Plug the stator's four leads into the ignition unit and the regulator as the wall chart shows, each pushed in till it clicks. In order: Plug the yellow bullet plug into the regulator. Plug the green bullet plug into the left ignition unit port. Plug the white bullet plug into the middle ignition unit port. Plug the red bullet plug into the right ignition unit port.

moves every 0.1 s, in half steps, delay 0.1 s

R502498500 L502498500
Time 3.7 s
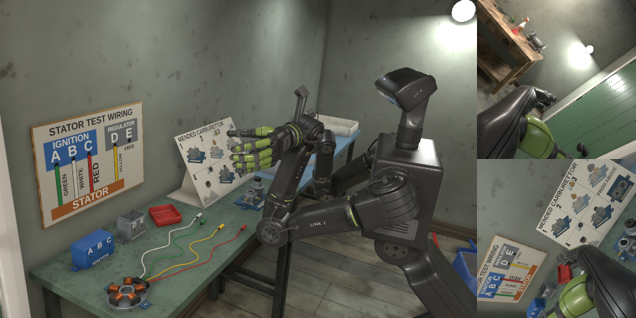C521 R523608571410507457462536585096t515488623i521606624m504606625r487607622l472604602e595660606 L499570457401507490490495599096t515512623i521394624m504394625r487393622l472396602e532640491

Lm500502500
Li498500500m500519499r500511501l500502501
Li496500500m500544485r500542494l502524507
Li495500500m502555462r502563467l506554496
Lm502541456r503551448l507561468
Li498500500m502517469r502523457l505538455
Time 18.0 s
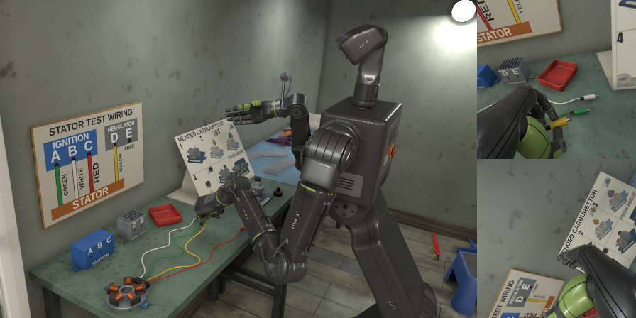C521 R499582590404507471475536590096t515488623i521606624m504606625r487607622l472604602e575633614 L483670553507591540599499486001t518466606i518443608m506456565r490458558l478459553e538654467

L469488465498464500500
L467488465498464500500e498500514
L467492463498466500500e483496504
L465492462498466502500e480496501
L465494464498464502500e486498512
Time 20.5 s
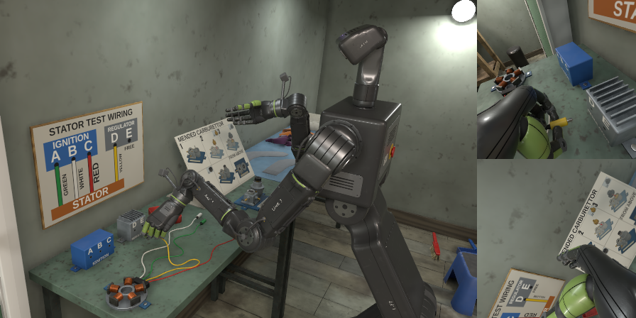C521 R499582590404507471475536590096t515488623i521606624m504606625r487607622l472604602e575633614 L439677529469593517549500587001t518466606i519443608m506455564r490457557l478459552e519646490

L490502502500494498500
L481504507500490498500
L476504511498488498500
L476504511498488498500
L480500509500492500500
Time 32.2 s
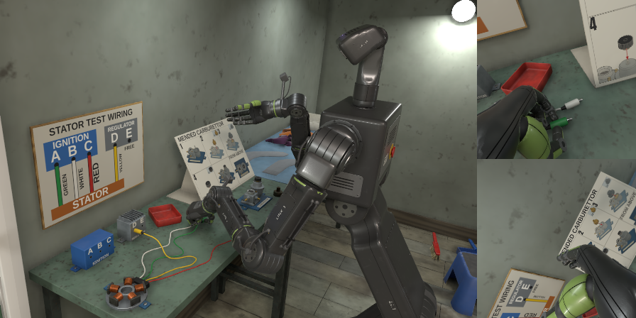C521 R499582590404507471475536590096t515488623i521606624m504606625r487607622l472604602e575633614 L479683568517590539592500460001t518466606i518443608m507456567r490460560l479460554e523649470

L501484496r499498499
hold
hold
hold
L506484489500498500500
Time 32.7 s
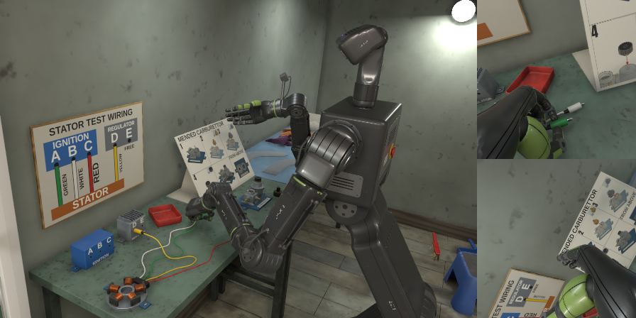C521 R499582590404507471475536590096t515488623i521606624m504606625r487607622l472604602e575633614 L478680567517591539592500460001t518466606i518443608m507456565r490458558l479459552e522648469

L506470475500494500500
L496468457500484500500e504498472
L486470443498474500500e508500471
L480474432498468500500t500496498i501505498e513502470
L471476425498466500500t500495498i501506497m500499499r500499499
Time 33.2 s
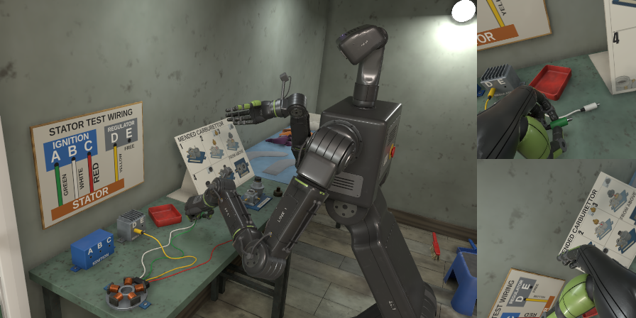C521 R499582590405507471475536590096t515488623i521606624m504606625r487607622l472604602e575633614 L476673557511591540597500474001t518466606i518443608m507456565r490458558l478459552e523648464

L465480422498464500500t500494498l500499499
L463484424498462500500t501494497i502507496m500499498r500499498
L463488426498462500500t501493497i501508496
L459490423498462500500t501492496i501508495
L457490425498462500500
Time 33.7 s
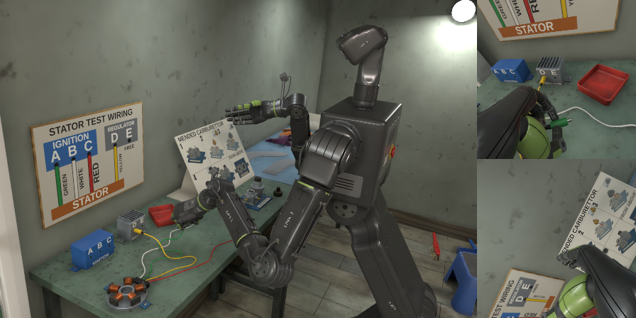C521 R499582590405507471475536590096t515488623i521606624m504606625r487607622l472604602e575633614 L465669536497591541600499509001t517466606i518444608m507455563r490457556l478458551e527648456

L457492427498464500500t501493497i501507496e498494488
L456494429498464500500e496492489
L454496428496462499500t501495498i501505497e494496497
L452498430496462499500t501497499i501504498e491498503
L450500432498464500500m500500501r500500501e489498506
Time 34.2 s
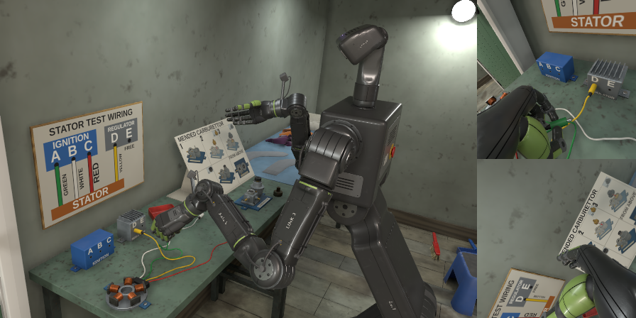C521 R499582590404507471475536590096t515488623i521606624m504606625r487607622l472604602e575633614 L452668515484592535590499544001t517466606i518443608m507455563r490457556l478458551e527647453

L447500433498462500500l501500501e484496510
L447502437498462500500m500501502e480494515
L442506441498462500500t500496498l500501501e475494518
L440510442498462500500
L437514448498464500500
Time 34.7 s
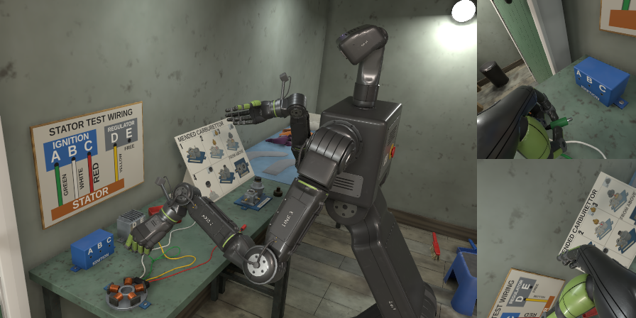C521 R499582590404507471475536590096t515488623i521606624m504606625r487607622l472604602e575633614 L435670497474593526569499572001t518466606i519443608m507456565r490457557l478459552e523646456

L438518458498466500500t501495498i501506497m500499499l500500499
L439520473498472502500t501494497r500500499
L445522488498482502500t501493497i501507496m500499498l501499499
L456520499i501508496
L471516506t501492497r500499499
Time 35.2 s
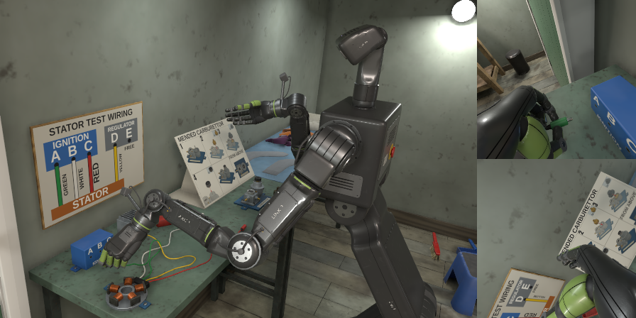C521 R498582590404507471475536590096t515488623i521606624m504606625r487607622l472604602e575633614 L418677489469593518549500587001t518466606i518443608m507455563r490457557l478459551e513642465

L487508506
Lt500493497i501507496
Lt500496498i501505497
Lt500497499i501504498m500500501r500501500
Lm500501501r500501501l500501501
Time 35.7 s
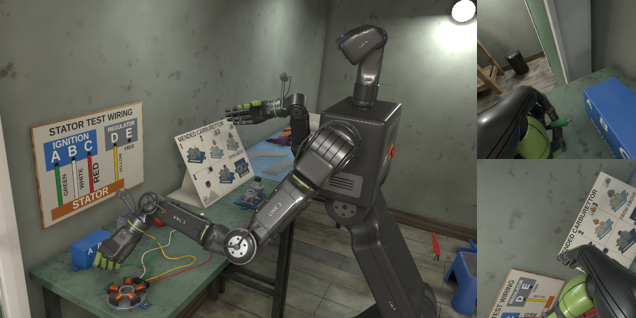C521 R499582590404507471475536590096t515488623i521606624m504606625r487607622l472604602e575633614 L415679490469593518549500587002t518466606i518443608m507455563r490457556l479458551e510641468

Lm500501502
L497496504500498500500r500500501
L489496506500494500500
L484496510500490500500
L484496510498490500500
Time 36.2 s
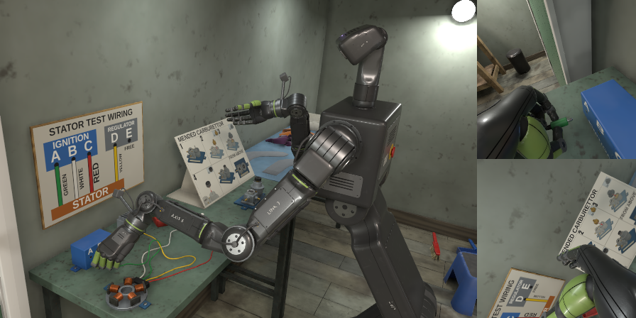C521 R499582590404507471475536590096t515488623i521606624m504606625r487607622l472604602e575633614 L413679491468593517546500589001t518466607i519443608m507456565r490457557l478459552e509640470

L486496510498494500500
L486496510
L487494508
L491496507
L493496505
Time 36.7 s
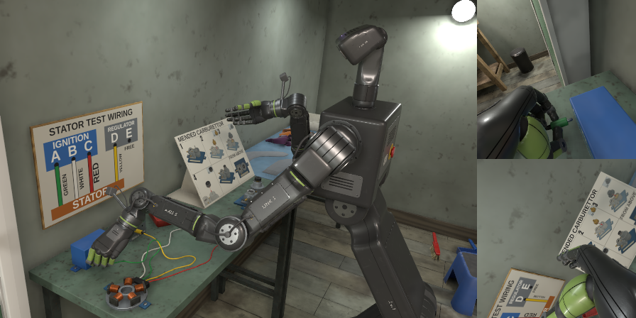C521 R499582590404507471475536590096t515488623i521606624m504606625r487607622l472604602e575633614 L408679493468594515543500590001t518466607i519443608m507456565r490457557l478459552e504636476

L493496505
L493494505
L493496507
L493496507t502495498i501505497
Li501506497m500500499r500500499
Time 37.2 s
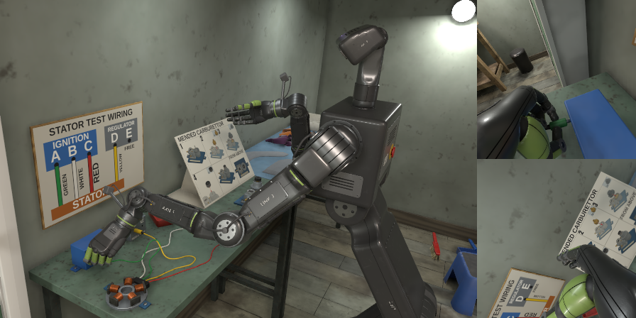C521 R499582590404507471475536590096t515488623i521606624m504606625r487607622l472604602e575633614 L406678494468594515543501590001t517466606i519443608m507456565r490457557l478459552e502635478

Lt502494497l500499499
Lt502493497i501507496m500499498
Lt502492497i501508496
L499498504t503487493i502513492m500500501l501500501
L499502504t504480488i504519487
L497502506t505478487i504521485m500500501
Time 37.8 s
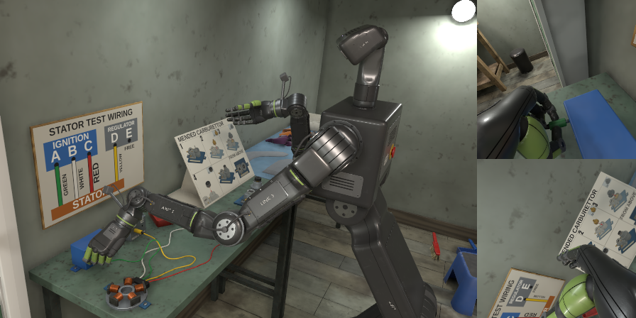C521 R499582590404507471475536590096t515488623i521606624m504606625r487607622l472604602e575633614 L406679494468594514543501590001t517465606i521443608m507455564r490457557l478458552e502634478

L494498511m500500499l500500499
L492496513
L490496513
L488494512502500500500r499499499
L486494514
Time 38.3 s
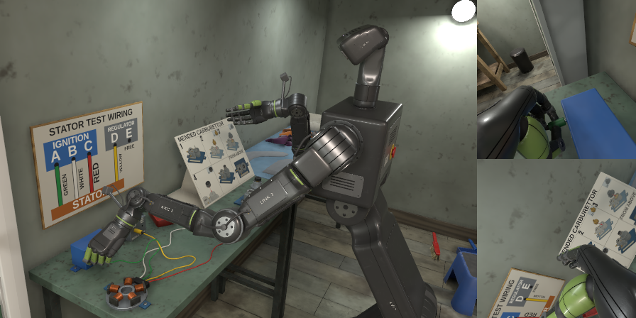C521 R499582590405507471475536590096t515488623i521606624m504606625r487607622l472604602e575633614 L406679495468594514543500591000t516464605i518443608m507455563r490458556l478458551e501633479

L486494512
hold
hold
hold
L497494504
L504494499
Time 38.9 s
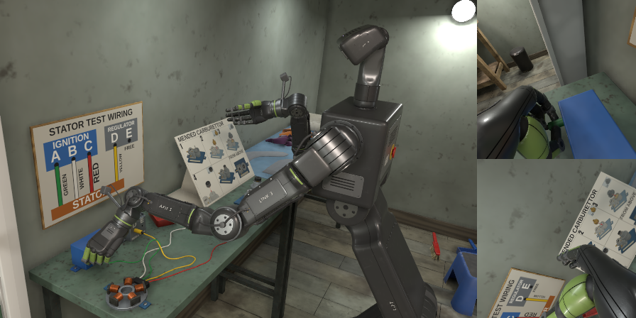C521 R499582590404507471475536590096t515488623i521606624m504606625r487607622l472604602e575633614 L405679495469594515542500591000t515464605i518443608m507455563r489457556l478458551e500632481

L507494497t505479486
L506494499
L506494499
hold
hold
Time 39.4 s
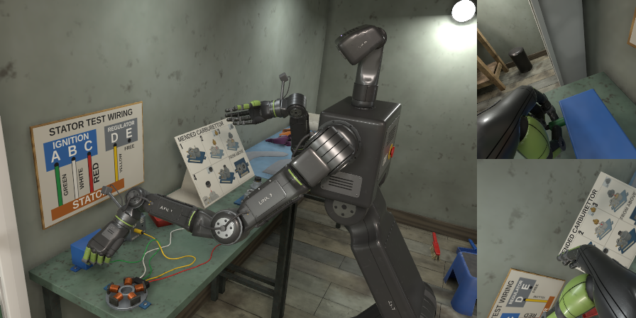C521 R498582590404507471475536590096t515488623i521606624m504606625r487607622l472604602e575633614 L405679495468594515543500590000t517464606i519443608m507455563r489457556l478458551e502634479

hold
Lt502483490i503517489
Lt500494497i501506497
Lt500501500i500499500
Lt500504501i499497500
Lt500505501i499495500
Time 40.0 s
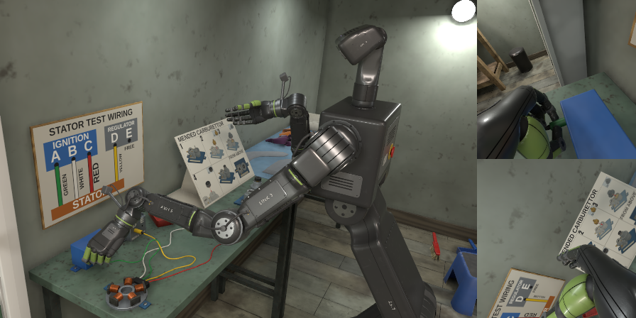C521 R499582590404507471475536590096t515488623i521606624m504606625r487607622l472604602e575633614 L405679495468594515543500590001t517465606i519443609m507455563r489457556l478458551e502634479

Lt500507500i499492499m500501505r500502503l500501504
Lt500503499i499494499m500500506r500501503l500501503
Li500497499m500500506r500502506l501502506
L502494500m500500506l501500503
L504476501i500501500l500500503
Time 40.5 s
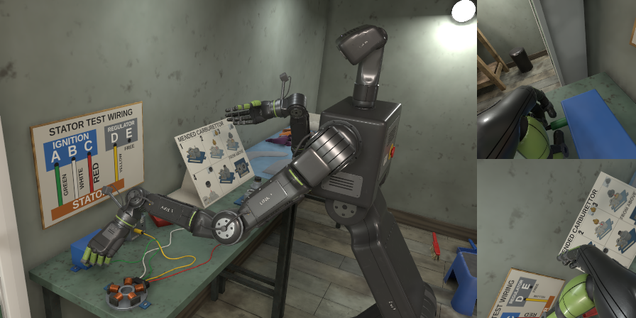C521 R499582590405507471475536590096t515488623i521606624m504606625r487607622l472604602e575633614 L406679495468594515543500590011t517472606i517435608m507456569r490458560l478460555e502634479

L506456501m500500503r500500502l500500502e495494491
L522444503r500500502e502502486
L541440510500502500500m500500501e513512484
L559452527500512500500r500500502l501500501
L569468541500522500500
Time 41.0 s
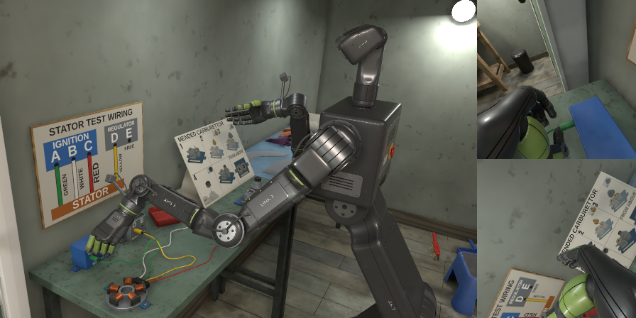C521 R499582590404507471475536590096t515488623i521606624m504606625r487607622l472604602e575633614 L410668496468593516543500590010t517471606i517435608m507456573r490459564l478460558e503635476

L569484549500530500500
L565492554502536500500l500501501
L562496558502538500500
L560496558502538500500e527516480
L560498560502538500500e523514481
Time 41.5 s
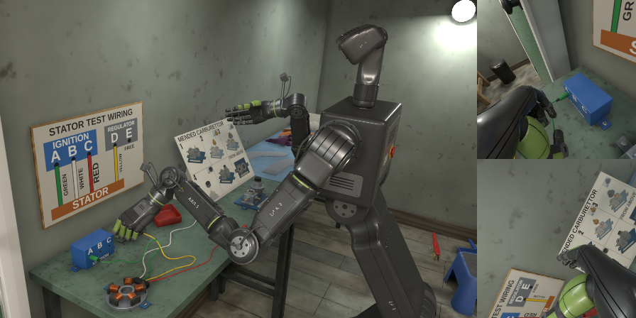C521 R499582590404507471475536590096t515488623i521606624m504606625r487607622l472604602e575633614 L428663509473593525567499575010t517471606i518435608m507456574r490459565l478461560e513643470

L556500559502536500500e520512487
L555502563502536500500
L553500565502538500500
L553502565502538500500
L551504564502538500500
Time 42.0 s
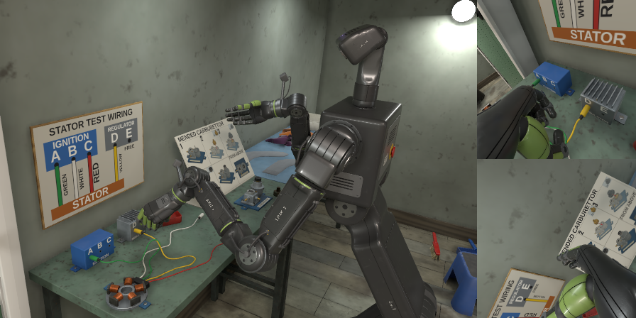C521 R499582590404507471475536590096t515488623i521606624m504606625r487607622l472604602e575633614 L444664526483593534588499547010t517471606i518435608m507456574r490459565l478461560e519646467

L551506564502536500500e507504497
L549506564504536501500
L547506566504538501500
L546508568502538500500
L546510568502536502500
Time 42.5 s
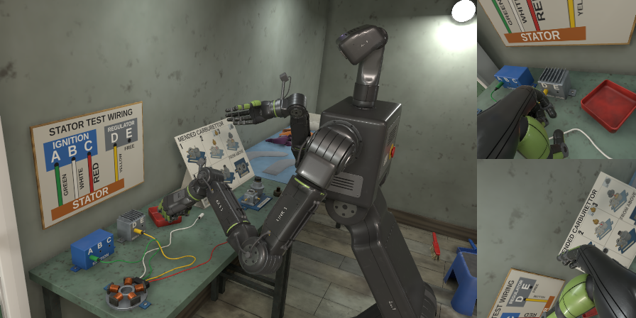C521 R499582590404507471475536590096t515488623i521606624m504606625r487607622l472604602e575633614 L458666545496592540599499513010t517471606i518435608m507456574r490459565l478461560e521648467

L544512567502536502500
L542514567502536500500e490496515
L538516567502536500500
L530518557502532500500
L523520548502524500500
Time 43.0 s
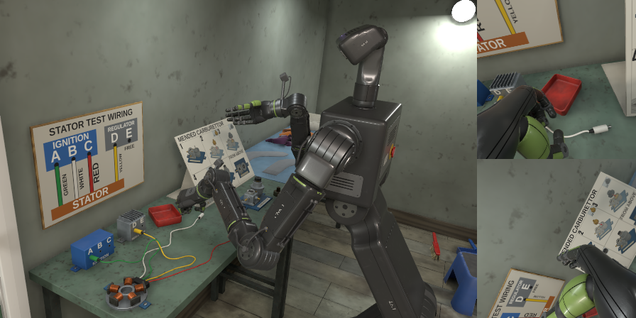C521 R499582590404507471475536590096t515488623i521606624m504606625r487607622l472604602e575633614 L470670564509591540598500478010t517471606i518435608m507456574r490459565l478461560e520647472

L515522535502514500500
L507522521502506500500
L502514510
hold
L500498498500500500500
